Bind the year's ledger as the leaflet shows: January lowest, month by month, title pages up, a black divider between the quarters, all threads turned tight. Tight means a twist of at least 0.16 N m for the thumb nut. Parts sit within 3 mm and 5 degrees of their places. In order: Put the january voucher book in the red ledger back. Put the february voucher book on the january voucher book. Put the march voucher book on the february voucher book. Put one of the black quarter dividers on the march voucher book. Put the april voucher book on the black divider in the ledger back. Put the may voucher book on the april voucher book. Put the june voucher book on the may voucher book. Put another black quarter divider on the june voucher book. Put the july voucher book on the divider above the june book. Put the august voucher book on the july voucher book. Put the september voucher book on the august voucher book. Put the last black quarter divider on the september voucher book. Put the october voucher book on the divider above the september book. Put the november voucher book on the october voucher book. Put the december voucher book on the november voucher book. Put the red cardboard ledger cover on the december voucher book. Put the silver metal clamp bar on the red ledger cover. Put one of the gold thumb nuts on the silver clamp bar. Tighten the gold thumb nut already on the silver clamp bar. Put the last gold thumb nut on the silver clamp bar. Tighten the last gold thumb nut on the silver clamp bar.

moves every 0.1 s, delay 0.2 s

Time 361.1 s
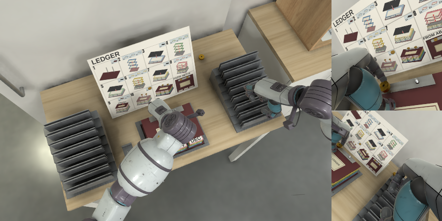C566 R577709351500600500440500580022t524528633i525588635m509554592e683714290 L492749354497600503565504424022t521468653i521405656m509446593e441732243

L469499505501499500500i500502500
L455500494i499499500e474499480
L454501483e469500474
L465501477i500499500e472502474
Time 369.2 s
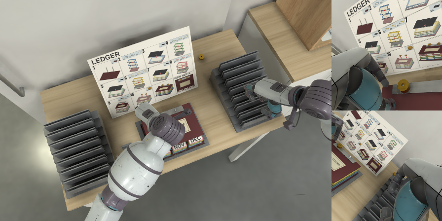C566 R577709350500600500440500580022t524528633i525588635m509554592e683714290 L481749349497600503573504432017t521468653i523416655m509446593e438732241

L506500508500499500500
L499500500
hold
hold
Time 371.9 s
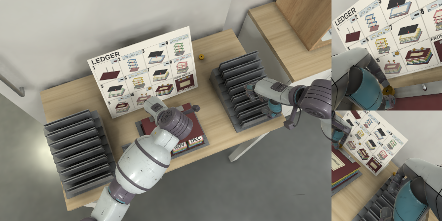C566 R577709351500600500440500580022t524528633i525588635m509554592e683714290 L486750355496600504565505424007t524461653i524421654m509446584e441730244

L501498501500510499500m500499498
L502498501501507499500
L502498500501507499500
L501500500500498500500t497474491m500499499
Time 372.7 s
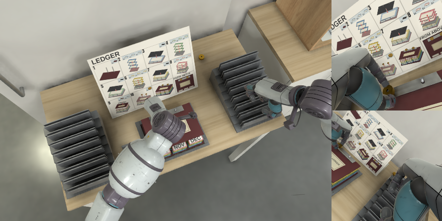C566 R578709351500600500440500580022t524528633i525588635m509554592e683714290 L486750355497600504553505415008t525461653i523421655m509444579e437731240

Rt500499501i500501502
Rt500494508i498509510
Rt501480518i497524518 Lt497475491i505528489
Rt499468518i497531516
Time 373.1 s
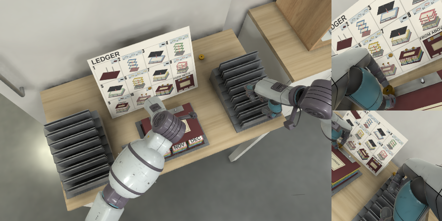C566 R578709350500600500440500580023t524528634i525589637m509554592e683714290 L486750355497600504553505415008t525461653i523421655m509444579e437731240

Rt501467510i499531506
Rt497477501
hold
hold
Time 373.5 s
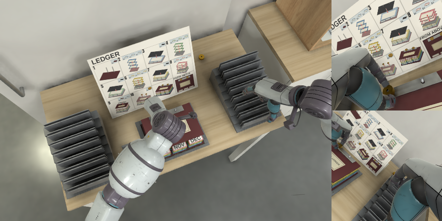C566 R578709350500600500440500580080t524491653i521628653m509554592e683714290 L486750355497600504553505415008t525461653i523421655m509444579e437731240

Rt499498500 Lt496475491
R500500502t500507502i500498501 Lt497482494i504521493
R498499511501499499500t500511502i500495502 Lt499495499i501506499
R495499522t500514501i500492502 L500499500t500501500i500499500
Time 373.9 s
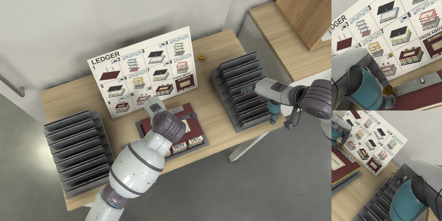C566 R578709351500600500440500580084t521487652i522629653m509554592e683714290 L486750355497600504553505415008t524461653i523421655m509444579e437731240

R492500534502498498500t500512500i500490501
R490501541503498497500t500509499i500490500 L500499501t500501500
R489500545504497496500t500509500i500492499 L500498500t500501500i500500499
R488500545504497497500t500510500i500493499 L500495500t500503500i500498500
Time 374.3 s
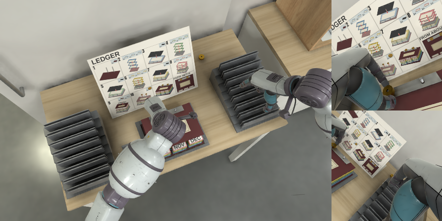C566 R575709363503600502438500579061t522504653i522616655m509554592e675714295 L486750355497600504552505415011t525463653i523418655m509444579e437731240

R488500545504498497500t500511500i500492500 L500486500t499508500i499493500m500501505
R489500545504498497500t500511500i500490500 L499476498500501500500t498508500i499493500m500502509
R489500546504497497500t500510500i500489500 L495469493500502500500t497505500i499496500m500502509e492484501
R489502546505497496500t500509500i500489500 L488468485499503500500t498502500m500500508
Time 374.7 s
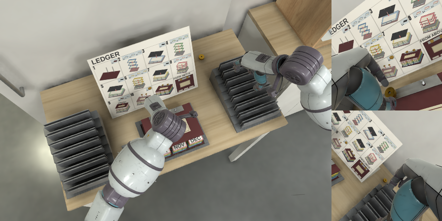C566 R570709382507600506435500576044t522516653i522606655m509554592e663713303 L486744355497600504552505415020t524470653i522413655m509446583e437728241

R487504544505497496500t500508500i500489500 L479471474499506500500i500501500m500499505
R487506543505498496500t499507500i500489500e473492512 L472476465499508499500m500500503
R485511542505497497500t500502499i500495499e474493511 L468479460499509499500m500500502
R485515541505497497500t501515497i502484497m500500497 L468479459498509499500
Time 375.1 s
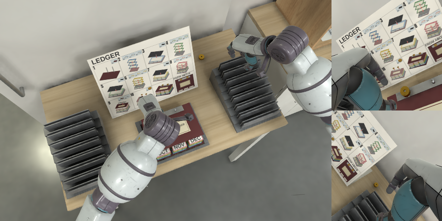C566 R565710401512599511432500573027t522526653i522592655m509554592e650710309 L479732345497600504545504411022t522472653i522412655m509446591e428723234

R484522538505497496500t500499500i500498500m500500501 L468481458498509500500
R484526536505497496500t500503500i500496500m500500501 L468480459498509500500t499500500e468488458
R483530533505497496500t499494502i499506502 L468480459498509499500
R483532529505497497500 L468479459498509499500
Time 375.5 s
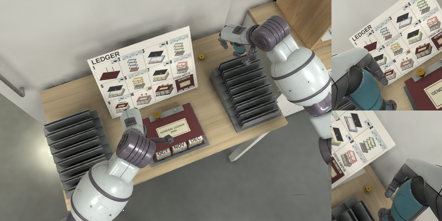C566 R559718417516597516429500570018t521531652i523585654m509554592e638709313 L466724328497600503533503406022t522472653i522412655m509446592e414720217

R482535525505497497500 L468480459498509499500
R483538522505497497500t500499500 L468480459498509499500
R483540520505497497500 L469480460498509499500
R483541518505497497500 L471481463498509499500
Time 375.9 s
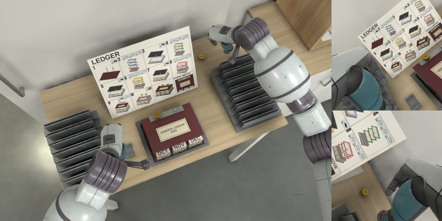C566 R553730427519596521426500568023t521528654i522588655m509554593e629710314 L455716313498600502522502403022t521472653i522412655m509446592e406717204

R482540518504497497500 L477486471498507499500
R483541518504497497500 L484490480498505499500
R483542518504497497500 L491495490
R484541517504498497500e472504499 Le498495494
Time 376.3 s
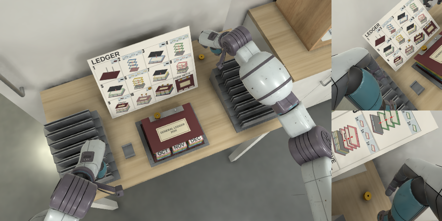C566 R545748436523593527423500564023t521528653i522588655m509554593e616715314 L444709298499600500510500401022t521472653i522412655m509446592e399711185

R488533513503498498500e478502499
R493523507502499499500
R498514502
hold
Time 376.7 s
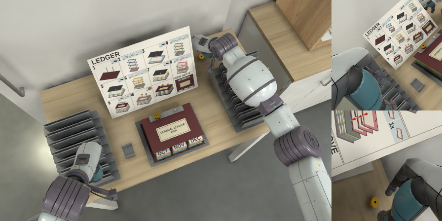C566 R540762442525592531422500563023t521528653i522588655m509554593e606716314 L443709298500600499510499400022t521472653i522412655m509446592e398710184

R501500500501500500500
R501500500
hold
hold
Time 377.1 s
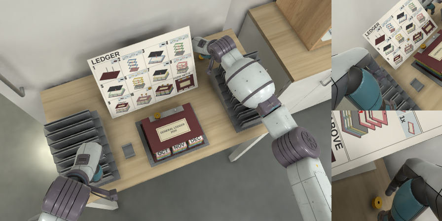C566 R540764442525591532422500562023t521528653i522588655m509554593e606717313 L443708297500600499510499400022t521472653i522412655m509446592e398710184

hold
R499500500
L499500499
hold
R500499500
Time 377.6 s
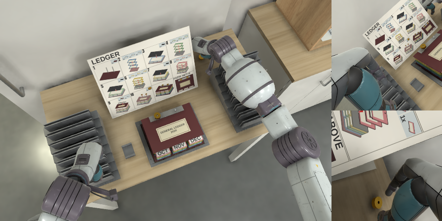C566 R540764442525591532422500562023t521528653i522588655m509554593e605717313 L443708297500600499510499400022t521472653i522412655m509446592e398710183

hold
R500500500
R500502499
R500503498
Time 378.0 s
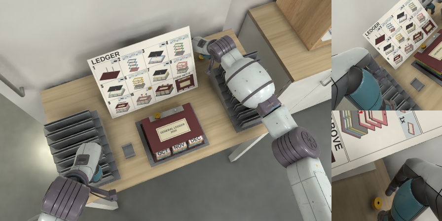C566 R540763442525591532422500562023t521528653i522588655m509554593e605717314 L443708297500600499510499400022t521472653i522412655m509446592e398710183

R501504498500500499500
R500505499
R500505499
R500506500
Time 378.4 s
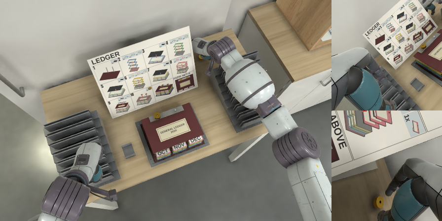C566 R540765441526591532422500562023t521528653i522588655m509554593e606718313 L443708297500600499510499400022t521472653i522412655m509446592e398710183

R500505500
R499505500
R500503500
R500503500
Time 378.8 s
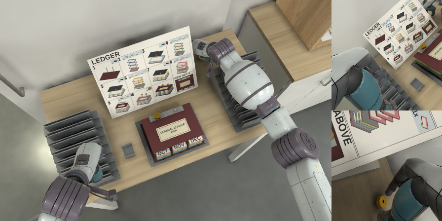C566 R540767441526591532422500562023t521528653i522588655m509554593e605718313 L443708297500600499510499400022t521472653i522412655m509446592e398710183

hold
R500502500
R500502500
R500503500
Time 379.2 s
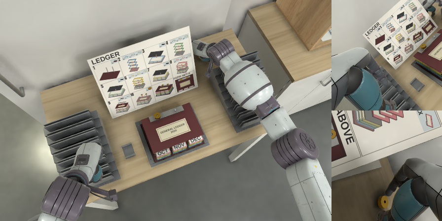C566 R540768441526591532422500562023t521528653i522588655m509554593e605719313 L443708297500600499510499400022t521472653i522412655m509446592e398710183

R500503500
R501503500
R501504500
R500500500
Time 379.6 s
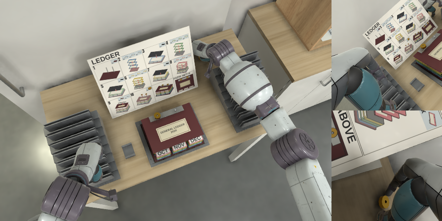C566 R540769441526591532422500562023t521528653i522588655m509554593e605719313 L443708297500600499510499400022t521472653i522412655m509446592e398710183

Ri500500499
Ri500499499
hold
hold
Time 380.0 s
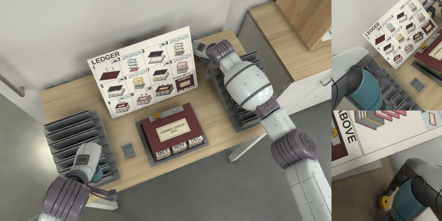C566 R540769441526591532422500562023t521528653i522588654m509554593e605719313 L443708297500600499510499400022t521472653i522412655m509446592e398710183

hold
Rt500503500
R501500501t500506500i500497501
R502500502
Rt500505500i500496500
Rt500504500i501494500
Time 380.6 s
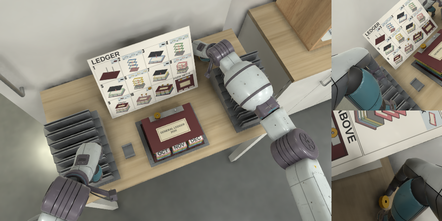C566 R540769441526591532422500562020t521530653i522587654m509554593e605719313 L443708297500600499510499400022t521472653i522412655m509446592e398710183

Rt500504500i501494500
Rt500504500i501495500
Rt500504500i501494500
Rt500501499i500497499
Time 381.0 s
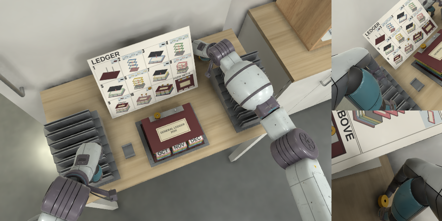C566 R540768442526591532422500562011t521537653i523581655m509554593e605719313 L443708297500600499510499400022t521472653i522412655m509446592e398710183

R500499500t501504498i501494498m500500499
R500497500t501508497i501491497m500499496
R500491501t501510498i501491498
R500483501m500500496
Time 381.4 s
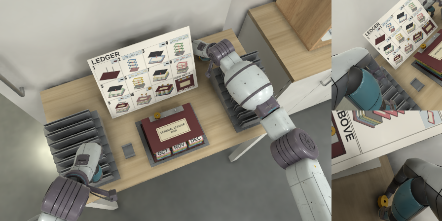C566 R540768442526591532422500562009t521537653i523579655m509554592e605719313 L443708297500600499510499400022t521472653i522412655m509446592e398710183

R500473500m500500496
R500460500m500500496
R500450500m500500496
R500445499
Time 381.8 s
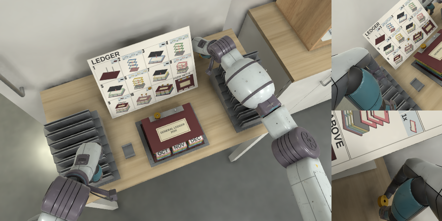C566 R540762442526591532422500562008t522538653i523579655m509554588e606717314 L442708297500600499510499400022t521472653i522412655m509446592e398710183

R501446495m500500496
R506452484e523487503
R512460471m500500496
R517476459
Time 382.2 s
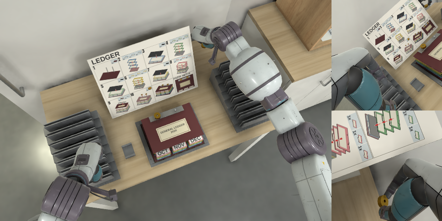C566 R541738440526591532422500562008t522538653i523579655m509554583e611707316 L442708297500600499510499400022t521472653i522412655m509446592e398710183

R517489452m500501498
R511499447
R501501446e536515489
R488502447498500500500e522511492
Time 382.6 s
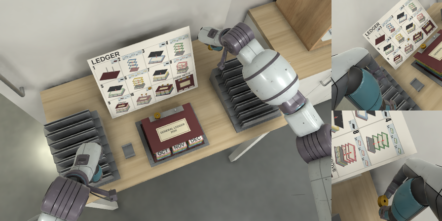C566 R547729423526591533422500562008t521538653i523579655m509554579e631714313 L443708297500600499510499400022t521472653i522412655m509446592e398710183

R477501450e507508496
R468501454e495508499
R463501457e489507500
R461502458
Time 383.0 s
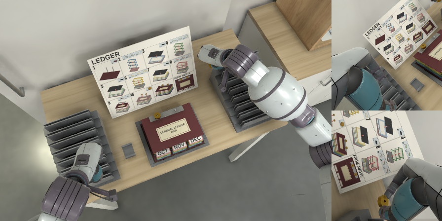C566 R543729404525591533422499562008t521538653i523579655m509555579e637717311 L443708297500600499510499400022t521472653i522412655m509446592e398710183

R462501458499500500500
R462500458
R463500459
R463501459
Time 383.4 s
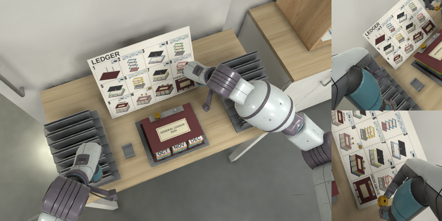C566 R528729387525591532422500562008t521539653i523579655m509555579e631720311 L443708297500600499510499400022t521472653i522412655m509446592e398710183

R465506462e478505501
R471515469
R479524477
R489527487
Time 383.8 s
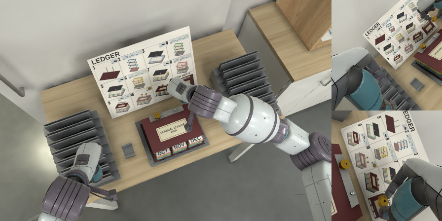C566 R511731368525591532422500562008t521539653i523579655m509555579e620724311 L442708297500600499510499400022t521472653i522412655m509446592e398710183

R496523494
R499512499
R500505499
hold
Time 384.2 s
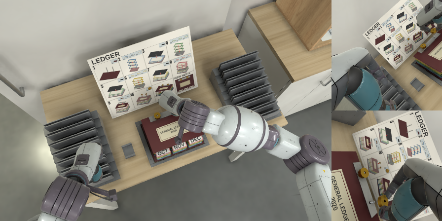C566 R507741363526591532422501562008t521539653i523579655m509555579e619729309 L443708297500600499510499400022t521472653i522412655m509446592e398710183

hold
R500500501
R499501503
R498502504
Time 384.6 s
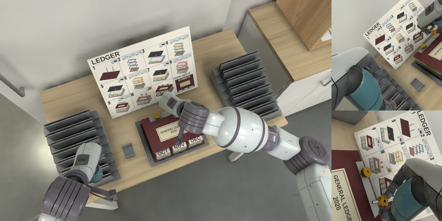C566 R507741363526591532422500562008t521539653i523579655m509555579e619729309 L442708297500600499510499400022t521472653i522412655m509446592e398710183

R498504502
R500506500
R501506500
R501505500
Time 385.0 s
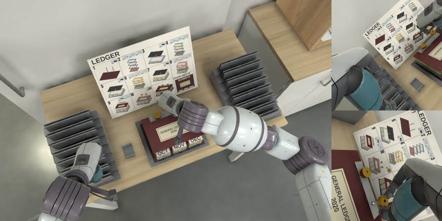C566 R506742364526591531422501562008t521539653i523579655m509555579e618730309 L442708297500600499510499400022t521472653i522412655m509446592e398710183

R500505500
R500506500
R500505500
R500504500
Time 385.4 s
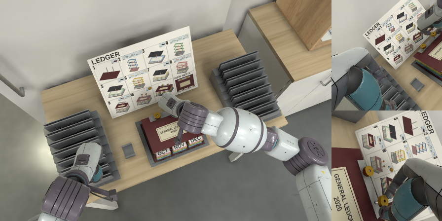C566 R507745364526591532422500562008t521539653i523579655m509555579e619731309 L443708297500600499510499400022t521472653i522412655m509446592e398710183

R500503500
R500504500
R500504500
R500503500
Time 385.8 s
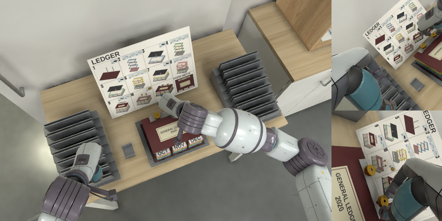C566 R507746364526591532422500562008t521539653i523579655m509555579e619732308 L443708297500600499510499400022t521472653i522412655m509446592e398710183

R500504499
R500500500
hold
hold
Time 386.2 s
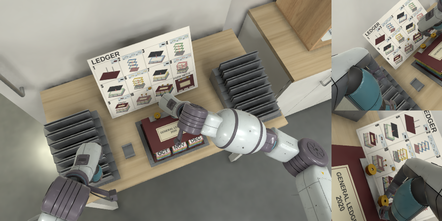C566 R507747364525591532422500562008t521539653i523579655m509555579e619732308 L443708297500600499510499400022t521472653i522412655m509446592e398710183

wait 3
R499502498t501506498i501492498m500501500
R498504497t500502499i500497499
Rt500499500i500501500m500499500
R499503498499499501500m500499500
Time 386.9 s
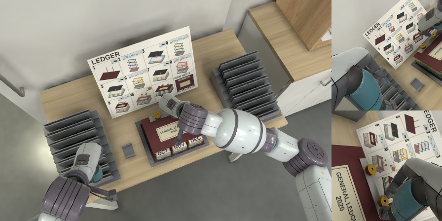C566 R507747364526591532422500562008t521539653i523579655m509555579e619732308 L443708297500600499510499400022t521472653i522412655m509446592e398710183

R500501500494499506500t501499500
R502500502489500511500t501499500i500500499
R503499503487500513500t502498500i500502500
R504499503486500514500t502496500i500504500m500500503
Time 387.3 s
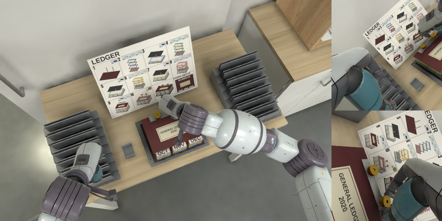C566 R506748364520594527421499562012t520536653i523582655m509554579e621734307 L442708297500600499510499400022t521472653i522412655m509446592e398710183

R503499504486500514500t502495500m500500507
R502500502487500513500t501497500m500498509
R493501488492500509500t500499500i500500499m500499509
R488500477m500501507
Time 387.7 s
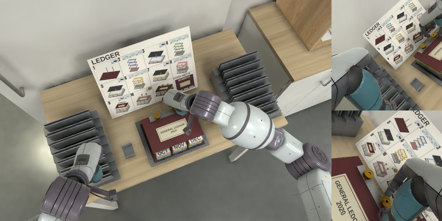C566 R507747364504599510422497562017t522533653i523585655m509554582e624737305 L443708297500600499510499400022t521472653i522412655m509446592e398710183

R505500487i500499500
R529500509e525496498
R539501525
R533502532i499494499
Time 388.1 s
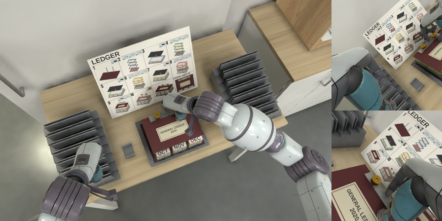C566 R505748358496600503422495562018t522532653i523585654m509554592e625741303 L442708297500600499510499400022t521472653i522412655m509446592e398710183

R513502526i500486498
R490500515i500495499
R467500498i500499500
R457499485500501499500i500501500
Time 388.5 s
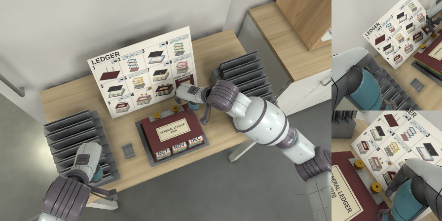C566 R516748370495600503422495562017t522531653i523583655m509555592e630738304 L443708298499600499510499400022t521472653i522412655m509446592e398710183

R460499475
R472499471i500501500
R490500475t505509499
R511500485
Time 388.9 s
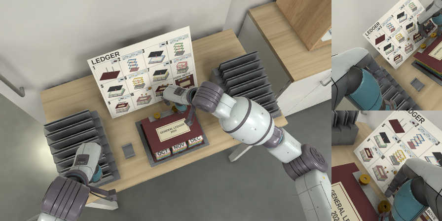C566 R501748363497600502422496563024t519525654i523584654m509555592e619739304 L443708297500600499510499400022t521472653i522412655m509446592e398710183

R531501501t500501500e530500497
R542501515
R540500526
R532501531i499493499
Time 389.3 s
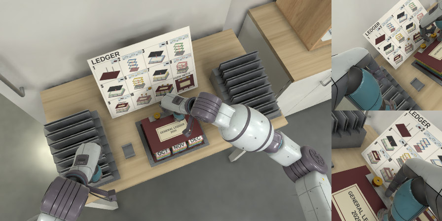C566 R507748359497600503422495563018t522532653i523585655m509555592e628740303 L442708297500600499510499400022t521472653i522412655m509446592e398710183

R512501525i500486498
R490499515i500495499
R468499499i500499500
R457500486
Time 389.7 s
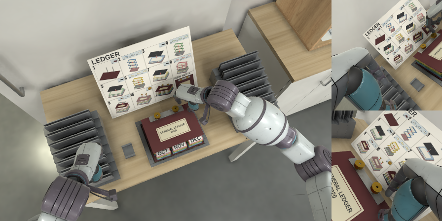C566 R516748369496600502422495563017t521532653i523584654m509555592e630738304 L443708298500600499510499400022t521472653i522412655m509446592e398710184

R460501475i500501500
R471499471i500501500
R489500474t507509499
R511500485t503505500e516503497
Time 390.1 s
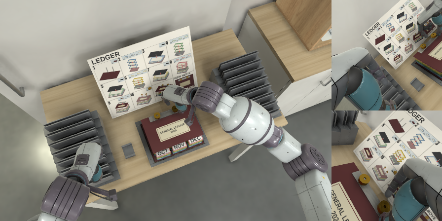C566 R503748365497600502422496563025t516524654i523584655m509555592e621738305 L442708297500600499510499400022t521472653i522412655m509446592e398710184

R532501501t501501500e530500496
R543500515t499500500e535498496
R540500525t499499500e529495497
R532501531i499493499
